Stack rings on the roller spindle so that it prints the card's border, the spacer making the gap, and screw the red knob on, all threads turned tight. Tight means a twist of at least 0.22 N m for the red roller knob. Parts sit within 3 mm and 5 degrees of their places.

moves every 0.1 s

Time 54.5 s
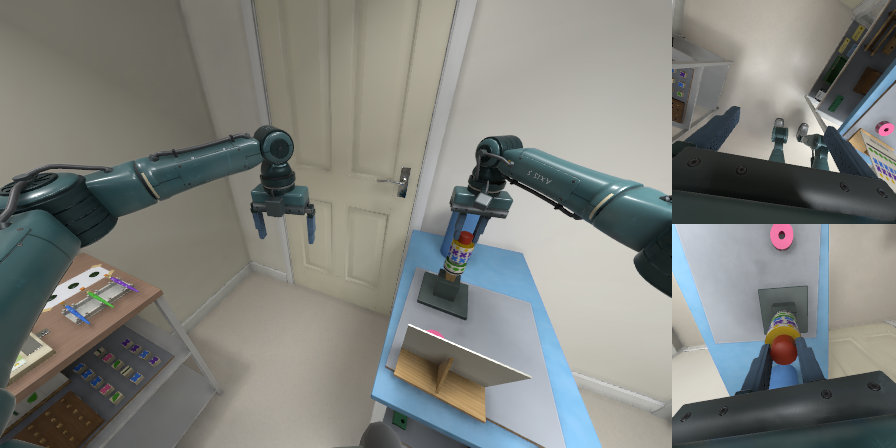C533 R581586363500600500409500542031e595539289 L471581356500600501599500483110e412537311

R500502500500557499500
R500502500500558499500
R501502499500557499500
R501502499500557499500
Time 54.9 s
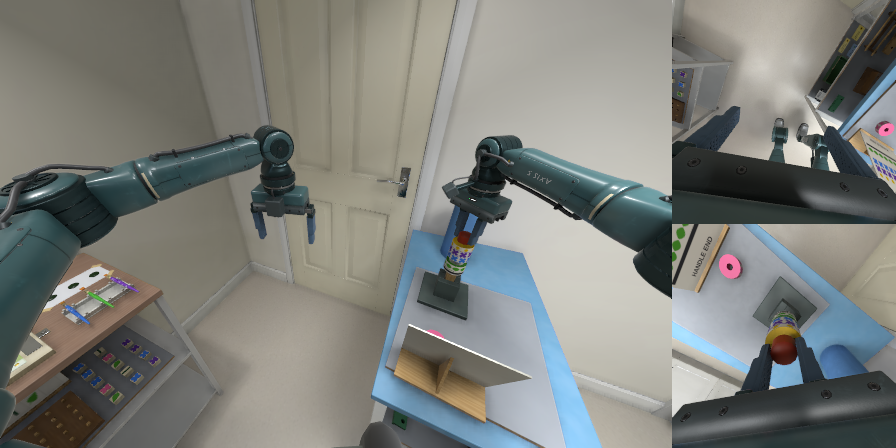C533 R581586363500600500460500592031e595539289 L471581356500600501599500483110e412537311

R501502499500558499500
R500502499500557499500
R500502499500557499500
R501502500500558499500
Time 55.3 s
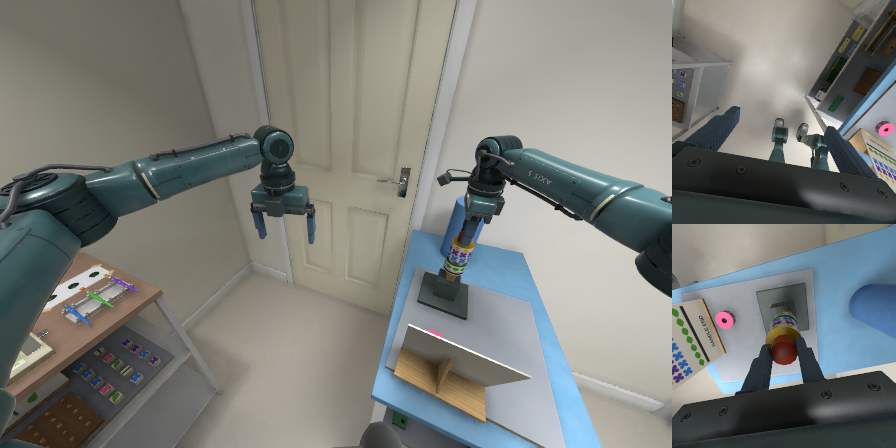C533 R581586363500600500551500586031e595539289 L471581356500600501599500483110e412537311

R501502500500558500500
R500502499500557500500
R500502499500557499500
R500502500500557499500
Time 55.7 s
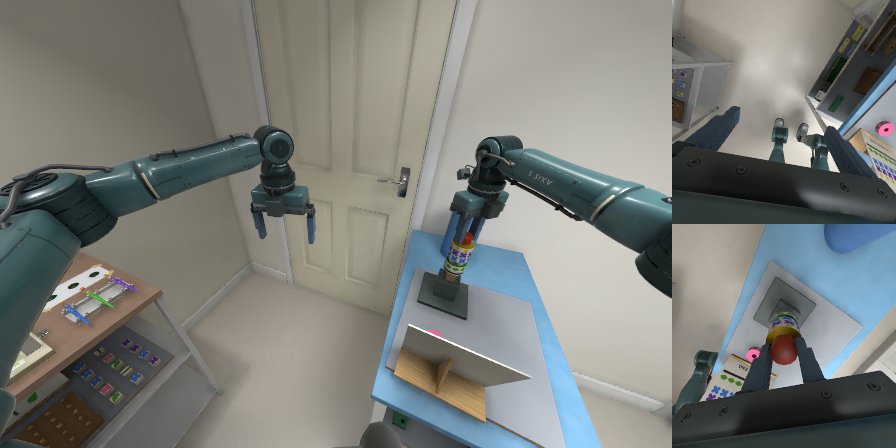C533 R581586363500600500595500530031e595539289 L471581356500600501598500483110e412537311

R500502500500558499500
R500502500500558499500
R501502500500557499500
R501502500500557500500
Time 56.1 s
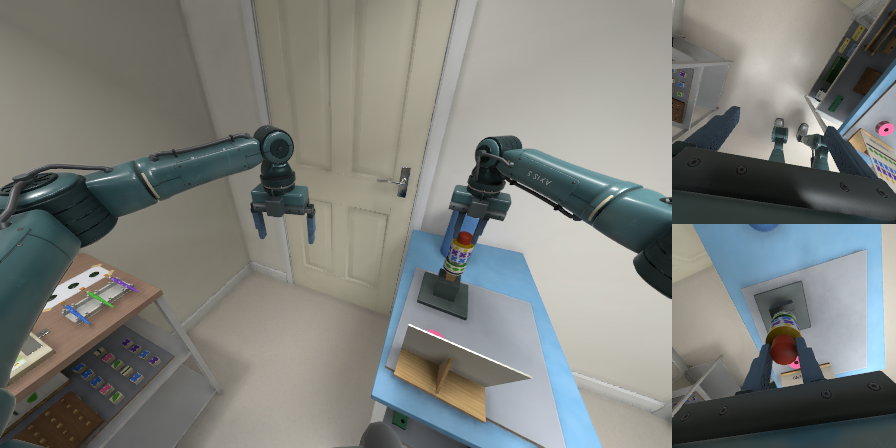C533 R581586363500600500581501441031e595539289 L471581356500600501599500483110e412537311

R501502500500557500500
R500502500500558499500
R500502500499558499500
R500502500500557499500
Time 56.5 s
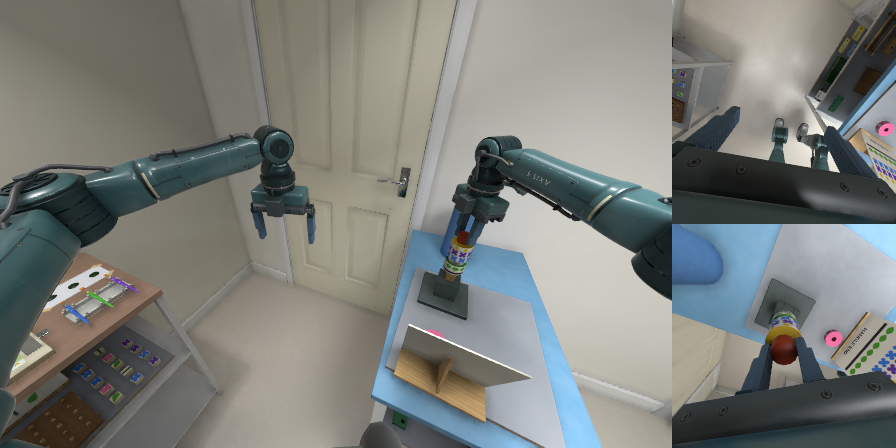C533 R581586363500600500510500400031e595540289 L471581356500600501599500483110e412537311

R501502499500557499500
R501502499500557500500e501497499
R501502500500558500500
R500502500499558500500
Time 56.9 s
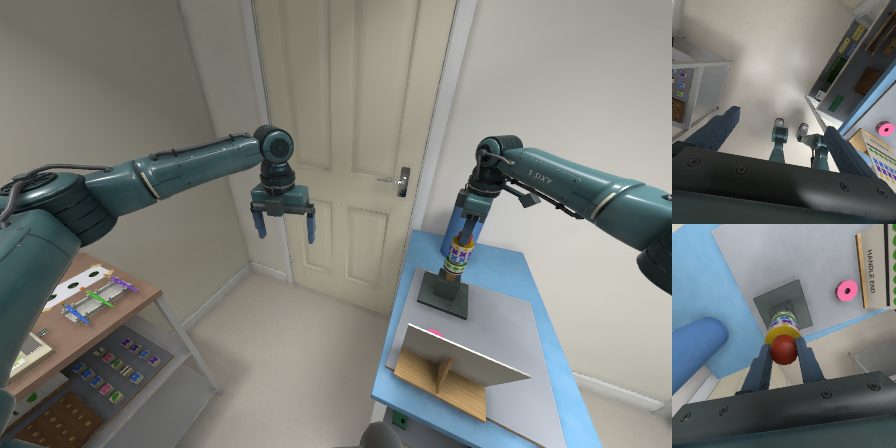C533 R581586363500600501433500426031e595538289 L471580356500600501599500483110e412537311

R500502500499554500510
R500502499500533500500
R500501499500513500500
hold
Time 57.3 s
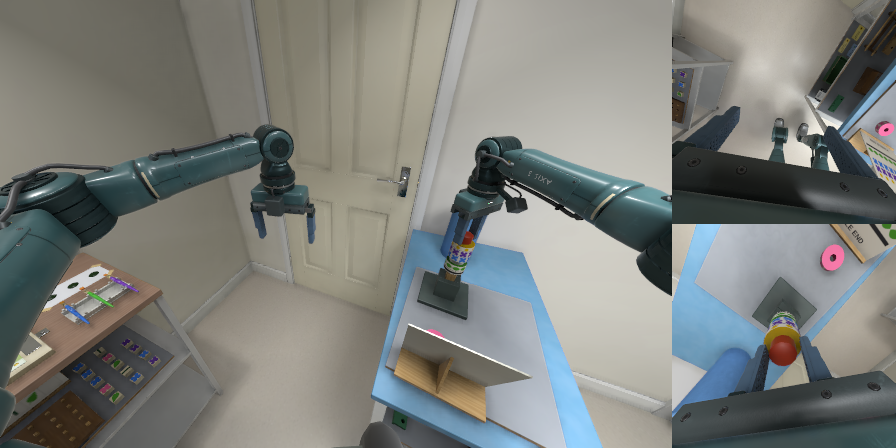C533 R581586363500600500409500459041e595539289 L471580356500600501599500483110e412537311

R500500500500497500500
R500500500499477500500
R501500500499456500500
R500500500500446500500
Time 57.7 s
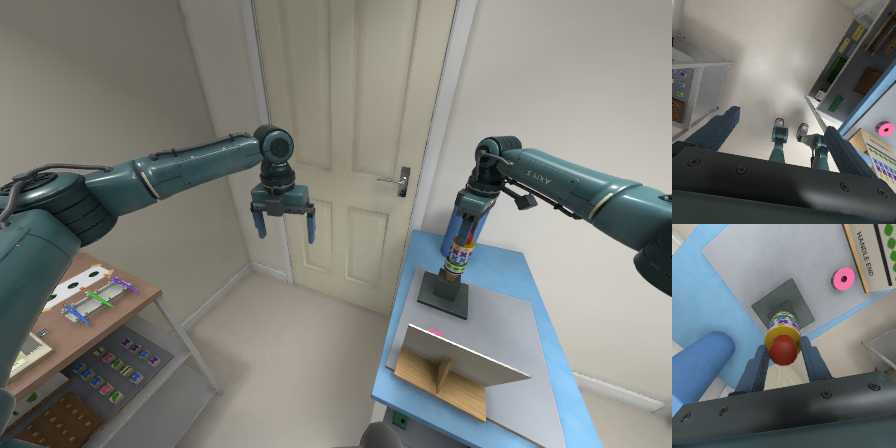C533 R581586363500600500435500424041e595539289 L471580356500600501598500483110e412537311

R500500500500443500500
R500500500499443500500
R500500500499443500500
R500500500500444501500
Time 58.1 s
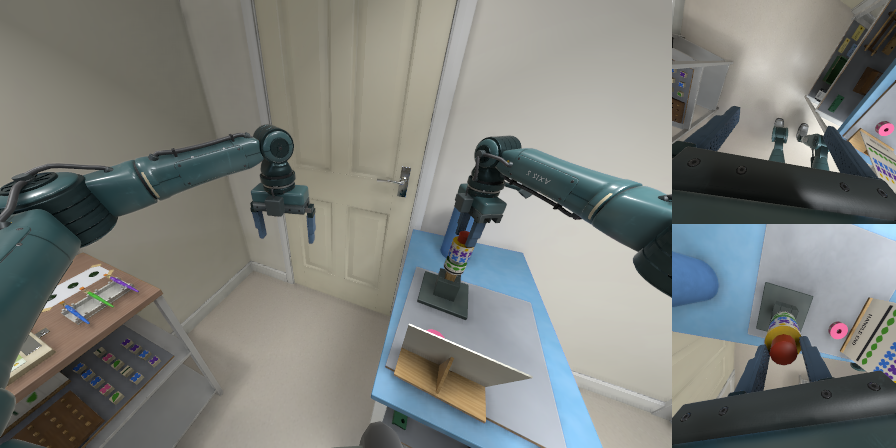C533 R581586363500600500513500401041e595539289 L471580356500600501598500483110e412537311

R500500500500443501500
R500500500500444500500
R500500500499443500500
R500500500499443500500
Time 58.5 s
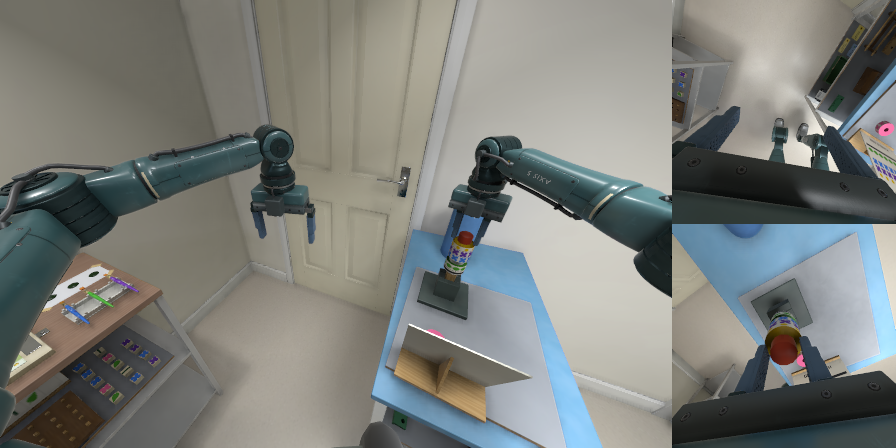C533 R581586363500600499582500443041e595539289 L471580356500600501598500483110e412537311

R500500500500444500500
R500500500500443501500
R500500500499443501500
R500500500499444500500
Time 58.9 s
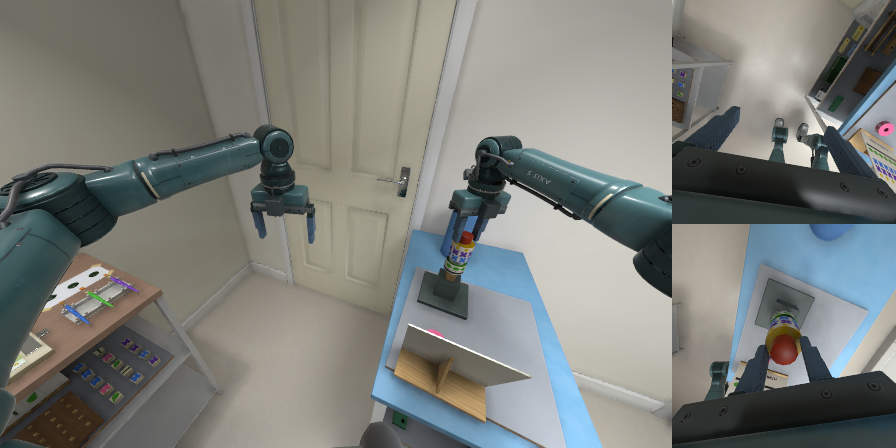C533 R581586363500600499597500522041e595539289 L471580356500600501599500483110e412537311

R500499500500443500500
R500499500500443501500
R500500500500443501500
R500500500500443500500
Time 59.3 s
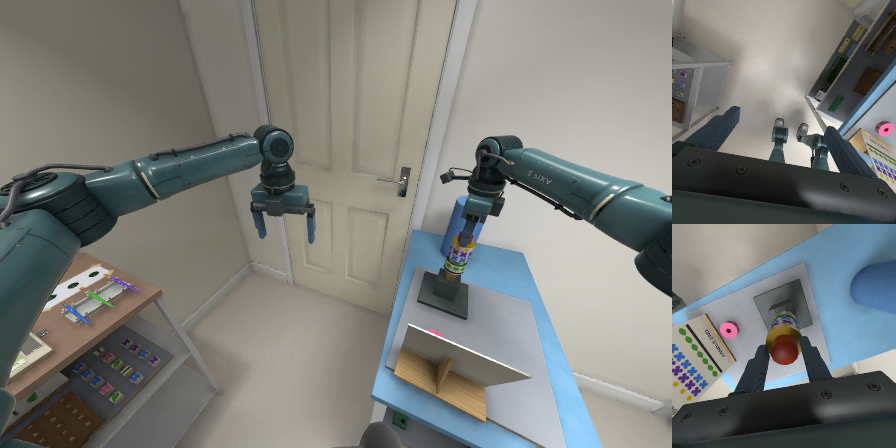C533 R581586363500600500558500582041e595539289 L471580356500600501599500483110e412537311

R500500500500443500500
R500500500499443500500
R500500500499444500500
R500500500499443500500
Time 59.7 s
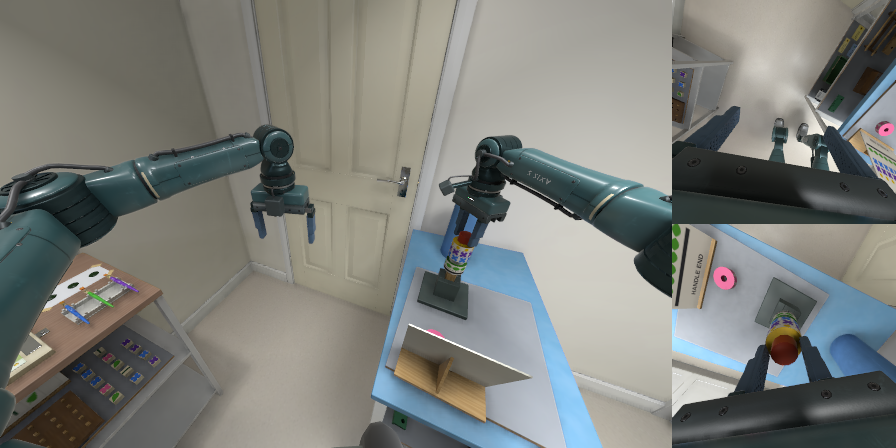C533 R581586363500600500468500595041e595539289 L471581356500600501599500483110e412537311

R500500500499443501500
R500500500499443501500
R499500500500443500500
R500500500500443500500
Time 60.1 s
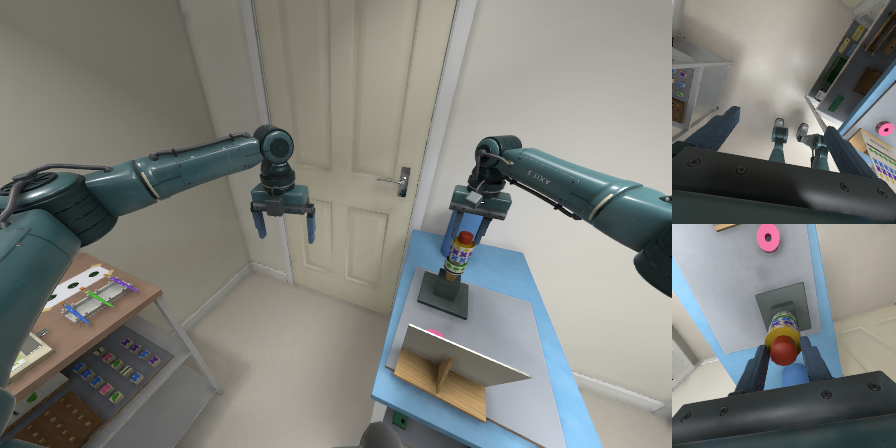C533 R581586363500600500412500548041e595539289 L471581356500600501599500483110e412537311

R500500500500447500500
R500500500500466500500
R500500500500487500500
hold
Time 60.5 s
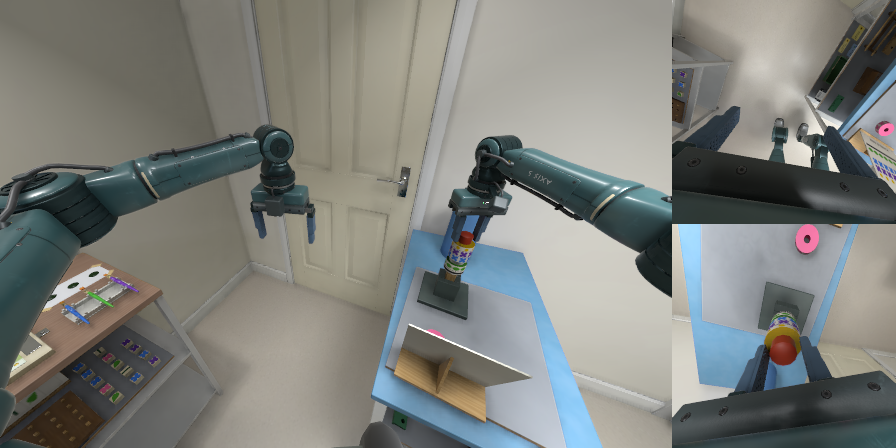C533 R581586363500600500400500499041e595539289 L471580356500600501599500483110e412537311

R500500500499500500485
hold
hold
hold
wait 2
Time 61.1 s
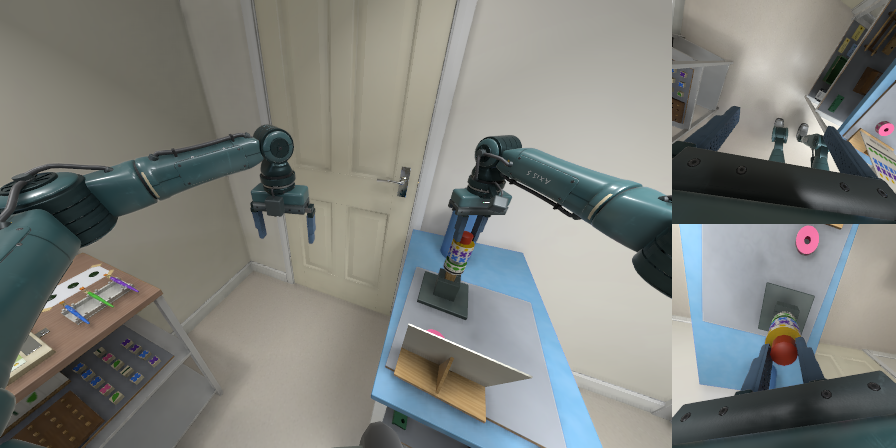C533 R581586363500600500400500499031e595539289 L471580356500600501599500483110e412537311

R500500500501524500500
R500500500501547500500
R500500500501556500500
R500500500501557500500
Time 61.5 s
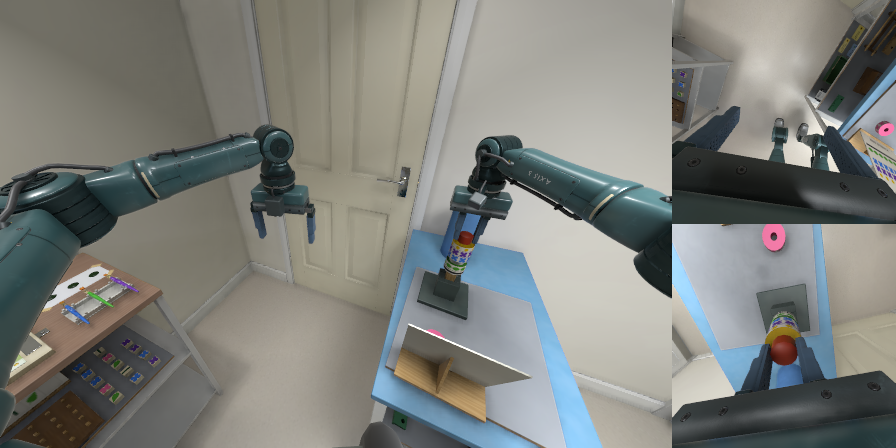C533 R581586363500600500414500551031e595539289 L471580356500600501598500483110e412537311

R500500500500557499500
R500500501500557499500
R500500500500556499500
R501500500501556499500
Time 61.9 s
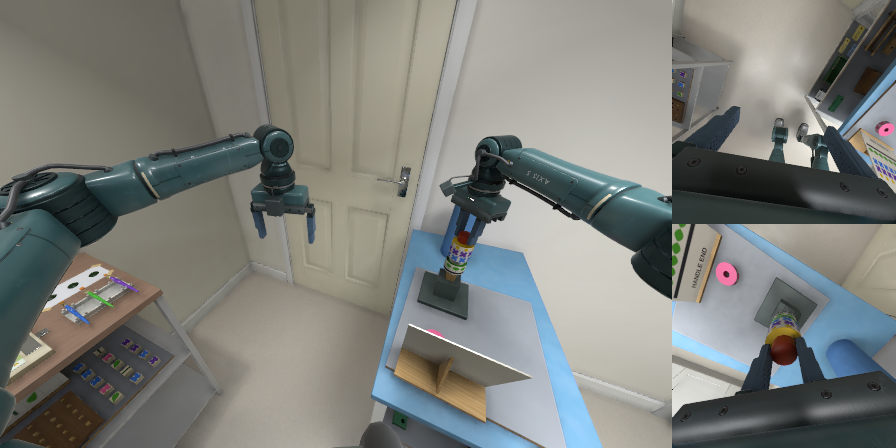C533 R581586363500600500471500596031e595539289 L471581356500600501599500483110e412537311

R501500500501557499500
R500500500500557499500
R500500500500556499500
R500500500501556499500
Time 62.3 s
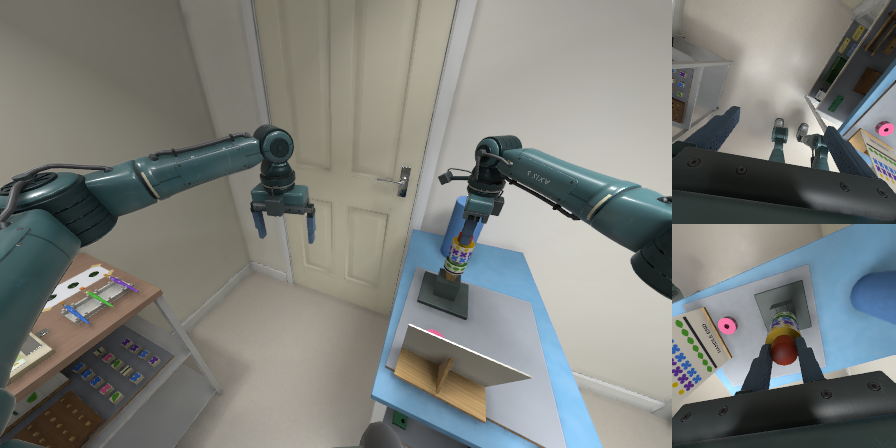C533 R581586363500600500559501581031e595539289 L471581356500600501599500483110e412537311

R500500500501557499500
R500500500501557499500
R501500500500557499500e500495499
R501500500500557499500
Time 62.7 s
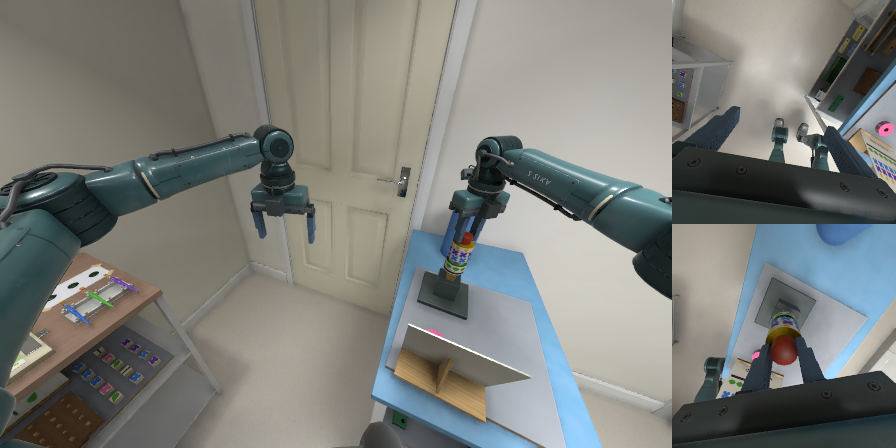C533 R581586363499600500600501509031e595539289 L471581356500600501598500483110e412537311

R500500500500557499500
R500500500500557498500
R500500499500556498500
R500500499500557499500
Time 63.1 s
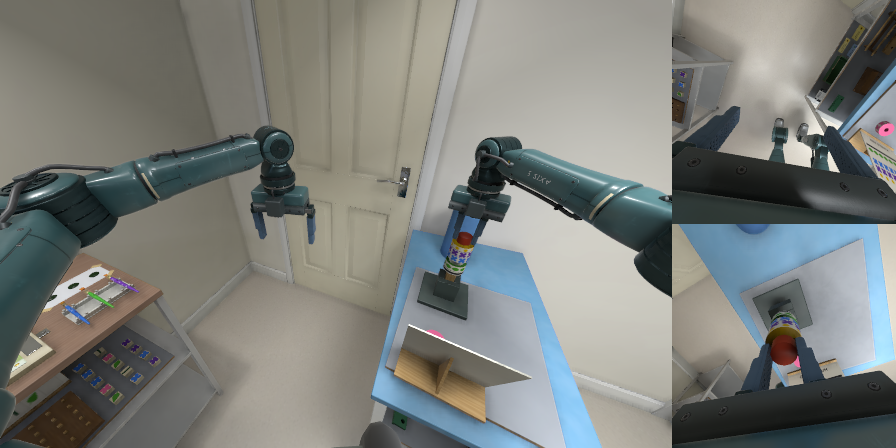C533 R581587363499600500581501441031e595539289 L471581356500600501598500483110e411537311

R501500499500557499500
R501500499500557499500
R500500499500557499500
R500500500499557500500
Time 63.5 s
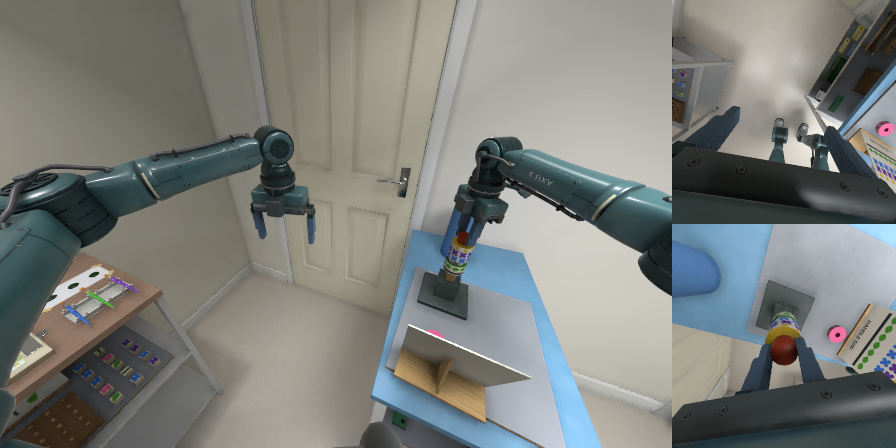C533 R581587363500600501499501400031e596539289 L471581356500600501599500483110e411537311

R500500500499556500500
R500500499500557500500
R499500499500557499500
R500500500500552500510
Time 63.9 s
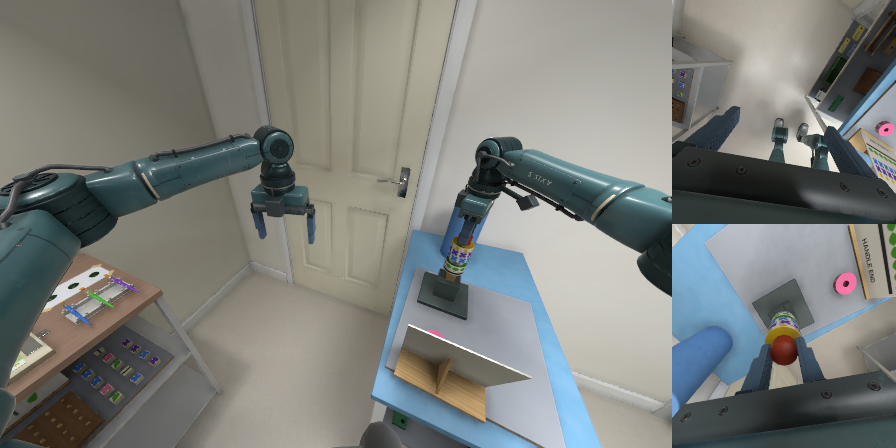C533 R581587363500600500425500434031e595539289 L471581356500600501599500483110e411537311

R500500500500534500500
hold
hold
R500500500500496500500
